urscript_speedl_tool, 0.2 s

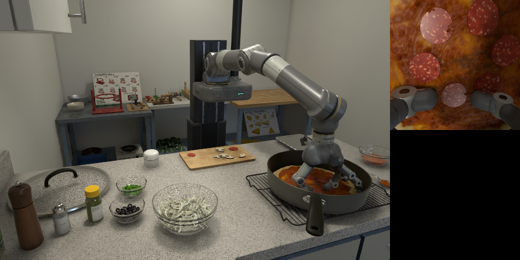R 398 469 757, 7 100 1, 98 -7 18, 39, tips 0 -33 157, 30 120 161, 0 29 160, -30 124 157. Base. Camera 1415, 0 33 94, 100 0 0

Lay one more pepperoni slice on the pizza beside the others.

speedl(in_tool([0.000, 0.007, -0.076, 0.00, 0.00, 0.00]), a=5)
rq_move(188)
set_thumb([0.000, 0.000, 0.000])
set_index([0.000, 0.000, 0.000])
set_middle([0.000, 0.000, 0.000])
set_ring([0.000, 0.000, 0.000])
set_base([0.000, 0.000, 0.00])
